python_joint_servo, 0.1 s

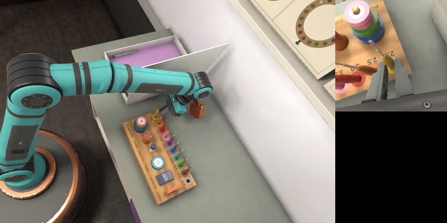R joints 23 18 93 0 106 0, 634 -244 852, -56 24 -79, 39 92 0, 12. Camera 230 -516 1743, 43 25 -87, 74 -64 18
arm.servo_j([0.402, 0.316, 1.627, 0.000, 1.850, -0.001])
arm.gripper.move(0.012)

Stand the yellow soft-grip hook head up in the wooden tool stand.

arm.servo_j([0.402, 0.319, 1.635, 0.000, 1.839, -0.001])
arm.gripper.move(0.009)
